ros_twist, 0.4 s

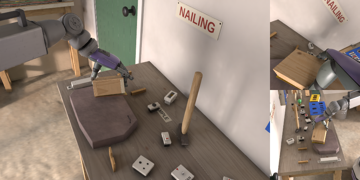R 694 214 147, -2 -10 -99, 95 -32 2, 92, tips 16 -10 122, 22 99 120, 5 96 123, -12 98 120, -30 118 85. Base. Camera 481 -378 601, 37 70 -62, 90 -44 3

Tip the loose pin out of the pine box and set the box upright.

twist: {linear: {x: 0.008, y: -0.011, z: -0.057}, angular: {x: 0.60, y: -0.24, z: -0.31}}
gripper: {position: 0.077}
thumb: {thumb_x: 0.003, thumb_y: 0.000, thumb_z: 0.000}
index: {index_x: 0.000, index_y: -0.003, index_z: 0.000}
middle: {middle_x: 0.000, middle_y: 0.000, middle_z: 0.000}
ring: {ring_x: 0.000, ring_y: 0.000, ring_z: 0.000}
little: {little_x: 0.000, little_y: 0.000, little_z: 0.000}
cmd_vel: {linear: {x: 0.000, y: 0.000}, angular: {z: 0.000}}
